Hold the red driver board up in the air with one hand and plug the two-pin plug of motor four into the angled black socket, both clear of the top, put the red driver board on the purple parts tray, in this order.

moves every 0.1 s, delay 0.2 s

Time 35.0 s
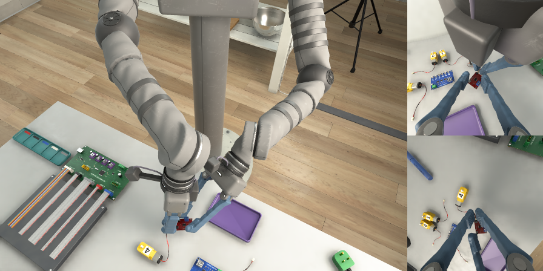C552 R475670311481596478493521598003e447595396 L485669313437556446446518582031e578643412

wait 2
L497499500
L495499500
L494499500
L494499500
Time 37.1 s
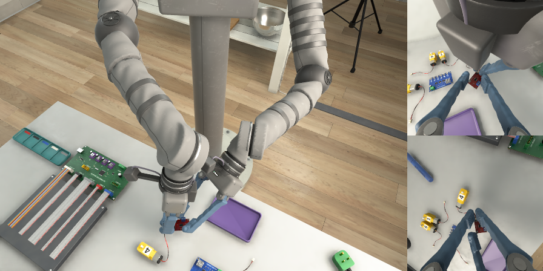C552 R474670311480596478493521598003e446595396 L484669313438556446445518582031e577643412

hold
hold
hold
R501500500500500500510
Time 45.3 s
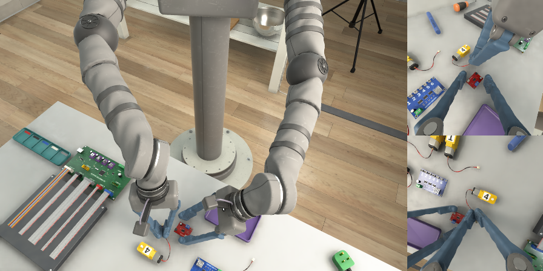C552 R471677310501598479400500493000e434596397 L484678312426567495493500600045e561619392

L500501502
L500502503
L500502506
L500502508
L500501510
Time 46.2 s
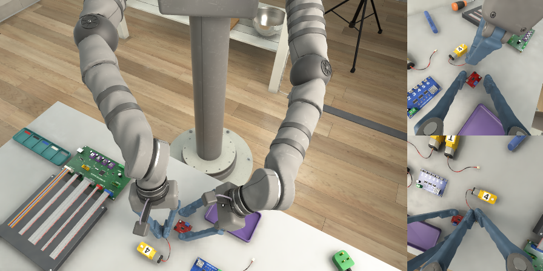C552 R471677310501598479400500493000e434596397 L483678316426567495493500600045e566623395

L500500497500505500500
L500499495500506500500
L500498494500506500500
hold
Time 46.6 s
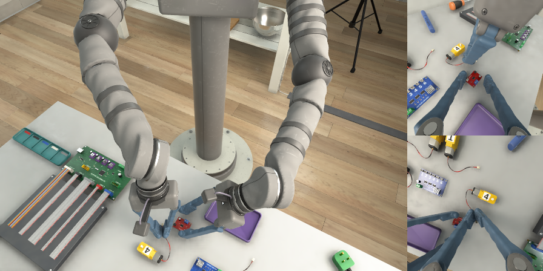C552 R471677310501598479400500493000e434596397 L483678316426567498497500600045e563621393

L500499498
hold
hold
L499501500500499500500
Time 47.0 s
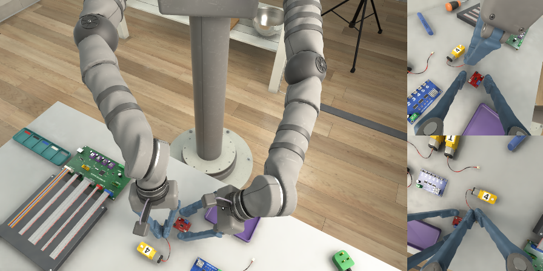C552 R471677310501598479400500493000e434596397 L484678315426567501501500600045e560618392

L499502500500498500500
L499503500
L499503500500498500500
L499503500
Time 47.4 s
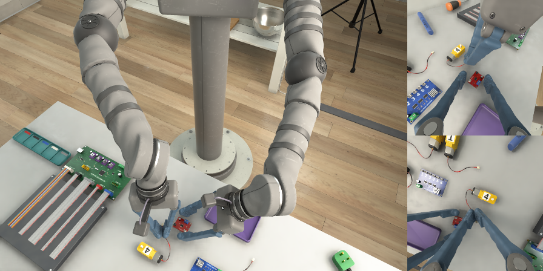C552 R471677310501598479400500493000e434596397 L483678315426567500499500600045e560619392

hold
hold
L500500500500500500491
L500499500
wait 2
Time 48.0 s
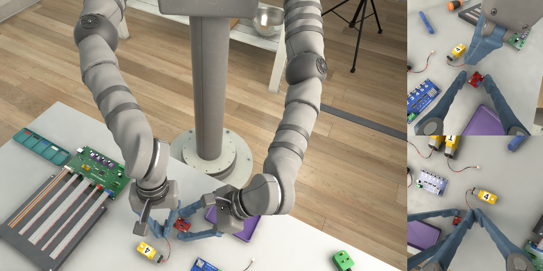C552 R471677310501598479400500493000e434596397 L483679315426567499498500600045e561619392

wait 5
L499500500500500500495
hold
hold
hold
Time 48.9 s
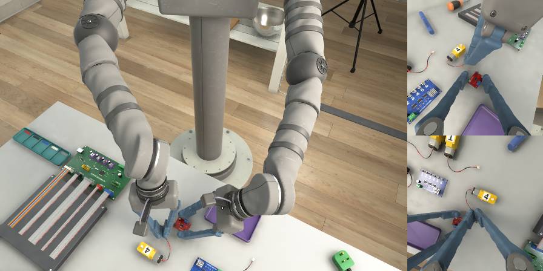C552 R471677310501598479400500493000e434596397 L483679315426567499498500600036e561619392

L500500500500500500490
L500500500500500500490
L500500500500500500490
hold
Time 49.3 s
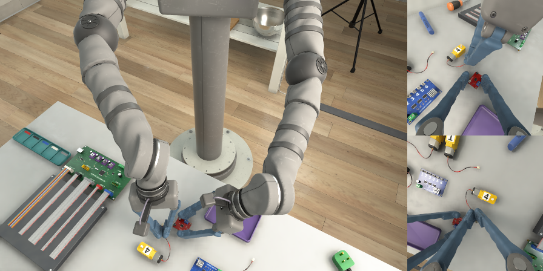C552 R471677310501598479400500493000e434596397 L483679315426567499498500600031e561619392

hold
L500500500500500500510
L500500500500500500506
hold
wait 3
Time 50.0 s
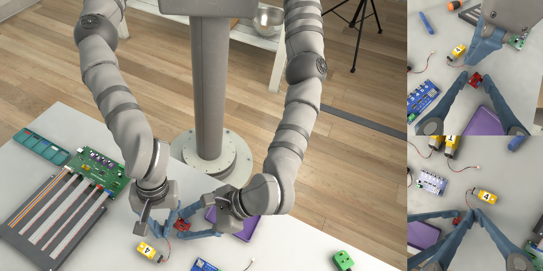C552 R471677310501598479400500493000e434596397 L483679315426567499498500600041e561619392

L501499500
hold
hold
hold
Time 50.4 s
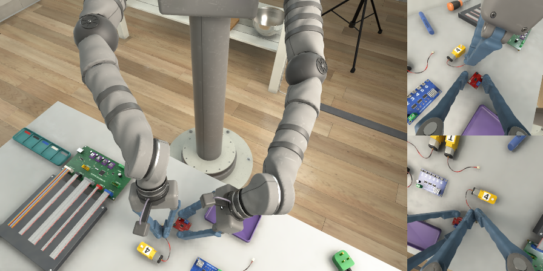C552 R471677310501598479400500493000e434596397 L483678315426567499498500600037e561619392

L500501500
hold
hold
hold
L500500500500500500494
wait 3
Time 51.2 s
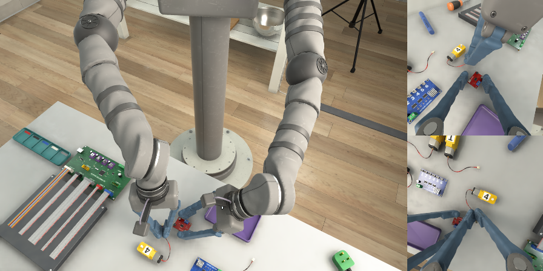C552 R471677310501598479400500493000e434596397 L483678315426567499498500600037e561619392

L500500500500500500490
L500500500500500500490
L500500500500500500490
hold
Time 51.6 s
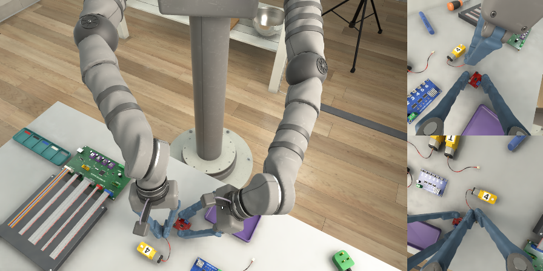C552 R471677310501598479400500493000e434596397 L483678315426567499498500600031e561619392

hold
R500502500 L500496501500499500500
R500505500 L501492503500497500500
R500508500 L504486507500492500500
R500510500 L507482512500486500500e546526520
R500509500 L510481517500478500500
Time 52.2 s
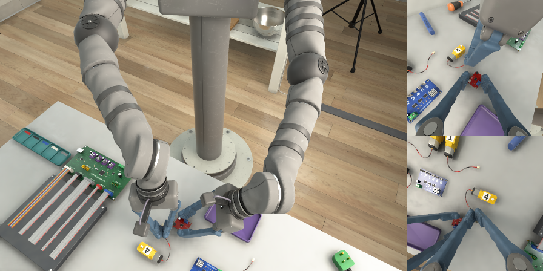C552 R471678310501598479400500493000e434597397 L483677315426567497496500600031e565621394

L511484521500473501500
R500503500 L511489521500471501500
L509493519500473502500
R500501500 L506496513500478501500
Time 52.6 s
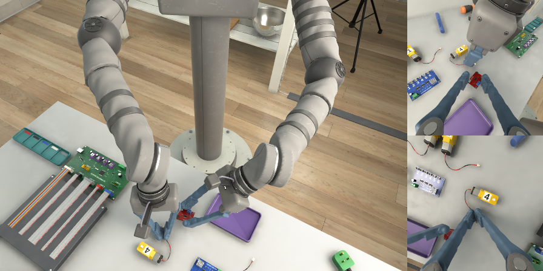C552 R471681310501598479400500493000e435598397 L487671321430568478471501596031e583632404

L504498508500484501500
hold
L500500502
L500500501500499500500
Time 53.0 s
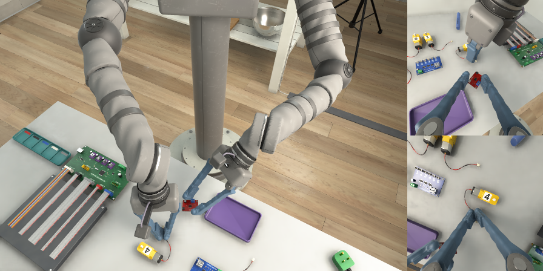C552 R471681310501598479400500493000e435599397 L489670326436567461448500586031e588637410

hold
hold
R500500500500499500510 L500500500
R500500500500499500508
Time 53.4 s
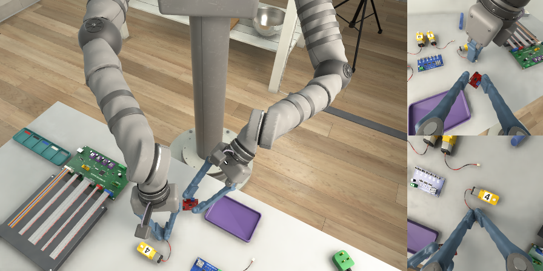C552 R471681310501598479400500493000e435599397 L489670326437567460447500585031e588637410

hold
hold
hold
hold
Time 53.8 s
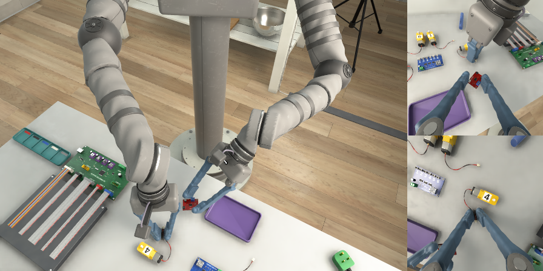C552 R470681310501598479400500492014e435598397 L489670326437567460447500585031e588637410

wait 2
R501499500500501500500
R500495501500502500518
R500490501501506500500
R498486502501511500500
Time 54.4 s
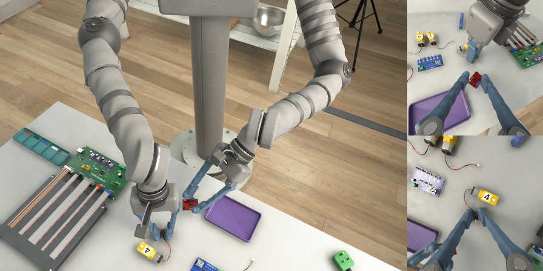C552 R471681310501598479400500492014e435598397 L489670326437567460447500585031e588637410

R497485502502517500500
R497485503502520500500
R497487503502518499500
R498491503502514500500
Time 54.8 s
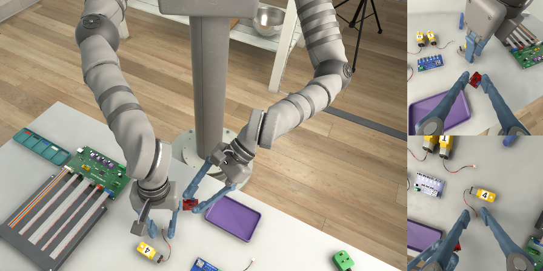C552 R470677310499598480400500503032e435596397 L489670326437567460447500585031e588637410

hold
R499498500501504500500
hold
hold
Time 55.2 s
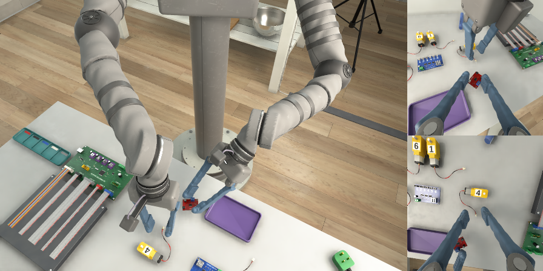C552 R469673311496598483402500522032e436594396 L489670326437567460447500585031e588637410

hold
R500503500500499500484
R500506500500498500500
R499511499500496500500
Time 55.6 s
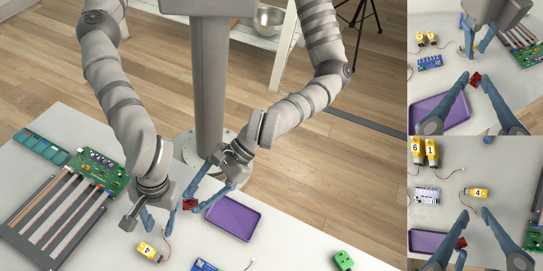C552 R469673311496599483403500522032e436594396 L489670326437567460447500585031e588637410

R499514499500495500500
R498514499500495500500
R499512499500496500500
hold
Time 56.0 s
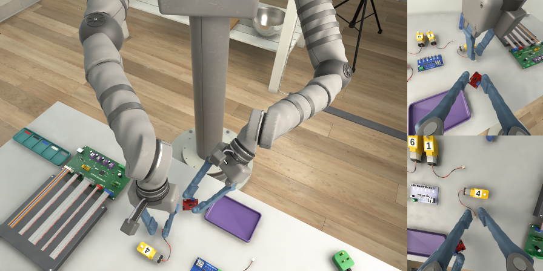C552 R469677311497599483402500517016e438596396 L489670326437567460447500585031e588637410

hold
hold
hold
R500500500499500500492
hold
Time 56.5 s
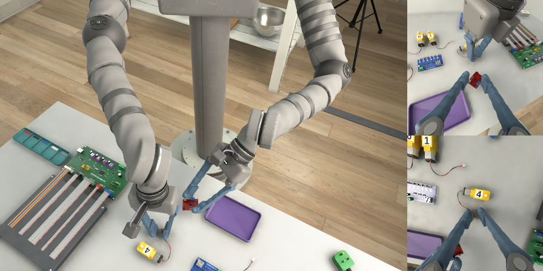C552 R469679311497599483401500515016e438597397 L489670326437567460447500585031e588637410

hold
hold
R499500500
hold
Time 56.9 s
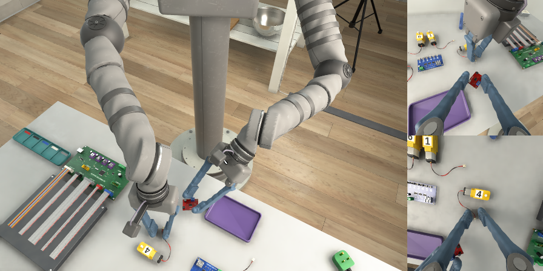C552 R469679311497598482401500515005e437597397 L489670326437567460447500585031e588637410

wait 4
R500500500500500500505
R500500500500500500505
R500500500500500500505
R500500500500500500505
R500500500500500500505
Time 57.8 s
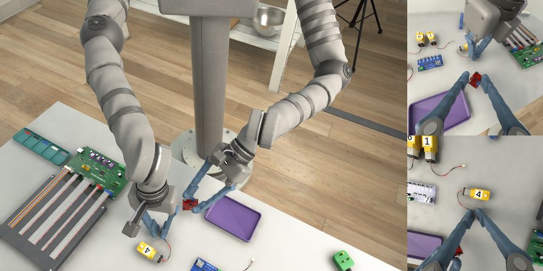C552 R469679311497598483401500515005e437597397 L489670326437567460447500585031e588637410

R500500500500500500497
hold
hold
hold
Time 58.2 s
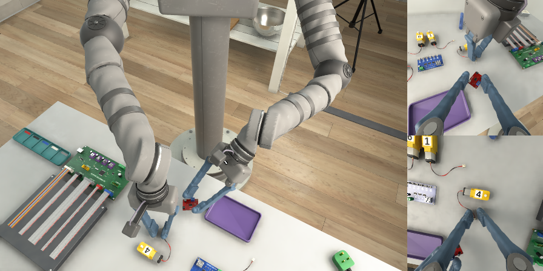C552 R469679311497598483401500515005e437597397 L489670326437567460447500585031e588637410

hold
R500501500
R500502500
R500503500
R501503500
R501503500
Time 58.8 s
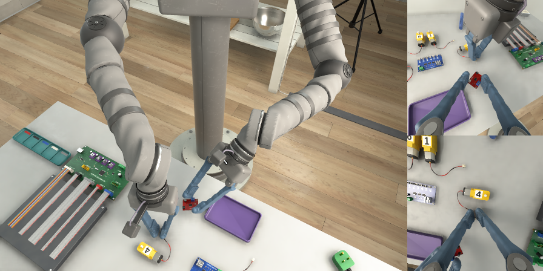C552 R469679311497598482401500515004e437597397 L489670326437567460447500585031e588637410

R501503500
R501503500
R502503500
R502504500
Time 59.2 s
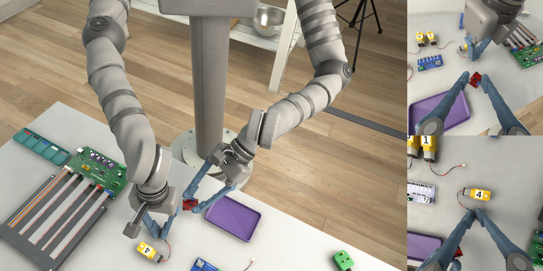C552 R469680310498598482401500515004e438598397 L489670326437567460447500585031e588637410

R501504500
R500503500
R500504501500500500497
hold
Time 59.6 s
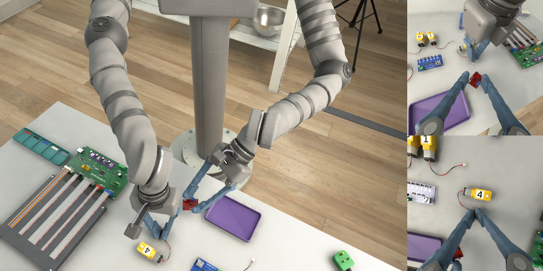C552 R469681310498598482401500515004e439598397 L489670326437567460447500585031e588637410

R500503501
hold
R500502500500500500507
hold
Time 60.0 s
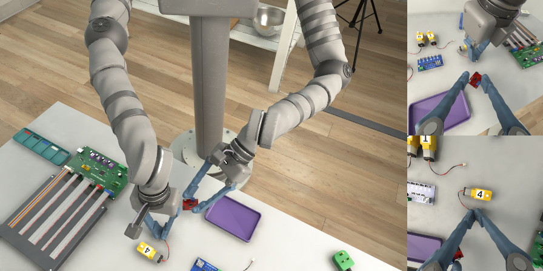C552 R469681311498598482401500515000e439598397 L489670326437567460447500585031e588637410

hold
hold
hold
hold
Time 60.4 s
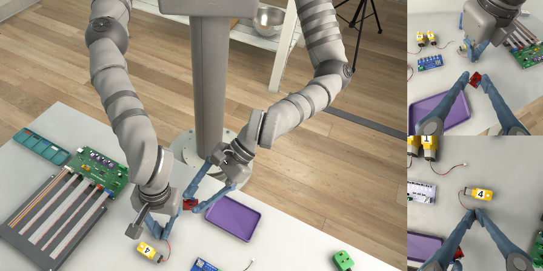C552 R470681310498598482401500515004e439598397 L489670326437567460447500585031e588637410

R499501500
R500500500500500501505
hold
R500499500
R501499501
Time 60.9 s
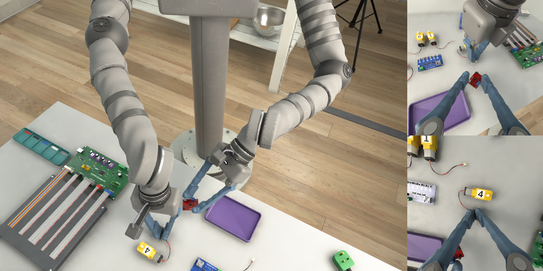C552 R470681310497598483401500515004e439598397 L489670326437567460447500585031e588637410

hold
R501499502
R500500502
R500501502
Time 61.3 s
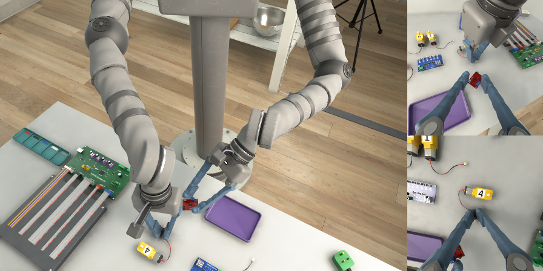C552 R470681311497598482401500515007e439598397 L489670326437567460447500585031e588637410

R500502501
hold
hold
R500499500501500500509
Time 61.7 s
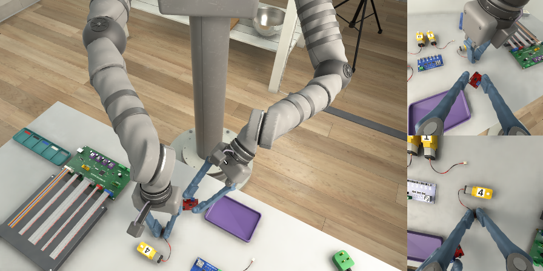C552 R470681311497598482401500515007e438598397 L489670326437567460447500585031e588637410

R500498500
R499496500
R499495500
R497495499
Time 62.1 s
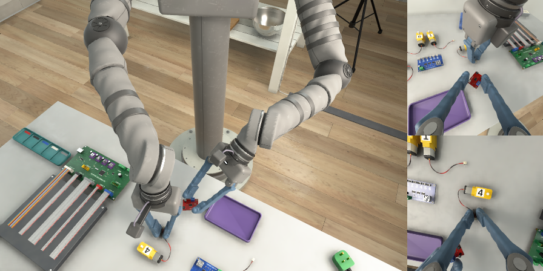C552 R470680311497599483401500515007e439598397 L489670326437567460447500585031e588637410

R497496499
hold
hold
hold
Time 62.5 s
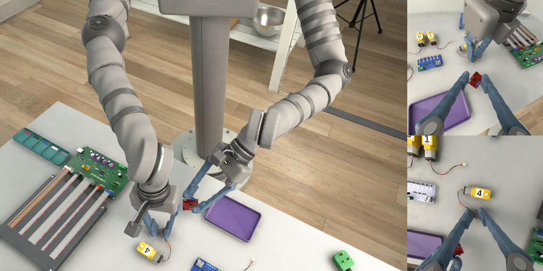C552 R469679311497599483401499515016e438597397 L489670326437567460447500585031e588637410

R500500500500505500491
R500500501499509500500
R501501501500509500500
hold
R500500500
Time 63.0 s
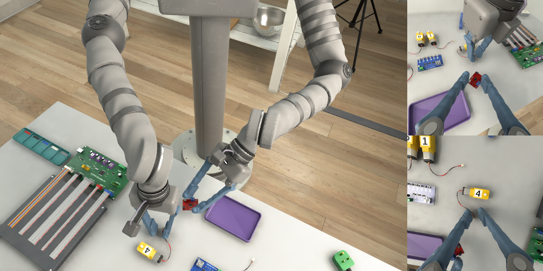C552 R469679311496598483402500521016e438597397 L489670326437567460447500585031e588637410

hold
hold
hold
hold
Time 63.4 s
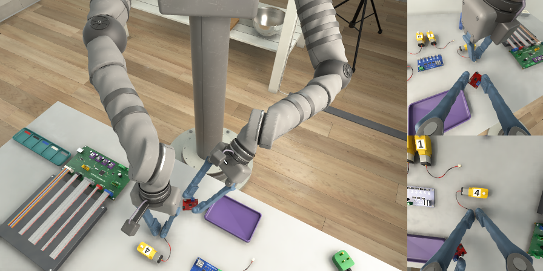C552 R469679311495599484403499524004e439597397 L489670326437567460447500585031e588637410

hold
R500501500
R500502500
R500503500
R501503500
R501503500
R501503500
R501502500
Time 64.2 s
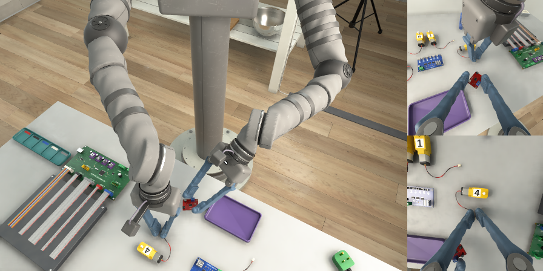C552 R469680311495599484403500524004e440597397 L489670326437567460447500585031e588637410

R501503500
R502503499
hold
R501503500
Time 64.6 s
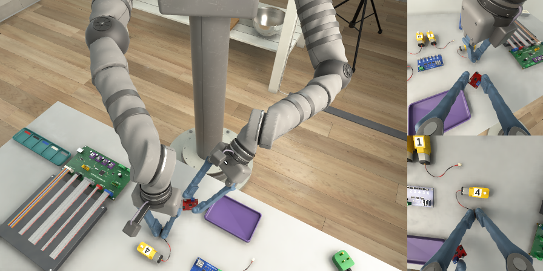C552 R470681311495599484403500524004e441598397 L489670326437567460447500585031e588637410

hold
R501503500499500500497
hold
hold
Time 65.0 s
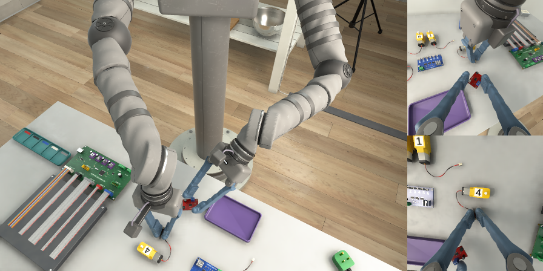C552 R470681311495599483403500524004e441598397 L489670326437567460447500585031e588637410

hold
hold
hold
hold
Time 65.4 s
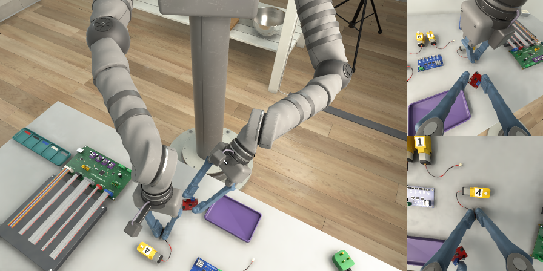C552 R470681311495598483403500524003e440598397 L489670326437567460447500585031e588637410

hold
R500502500
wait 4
R500499500500502500500 L500500498
R501496500500505499500 L500500497499500500500
R501492500499512499500 L500500495498500500500
R502488500498519498500 L500499493497499500500
R502487500498526498500 L500499492496499500500
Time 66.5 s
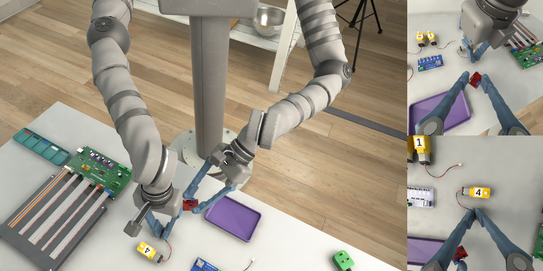C552 R470681311495598483404500527003e440598397 L489670325437567460447501585031e588637410

R502488500497531497500 L500499491495499500500
R503489500497533497500 L500499491495500500500
R503490500496534497500 L500499490495500500500
R504491500496534497500 L500499490495500499500
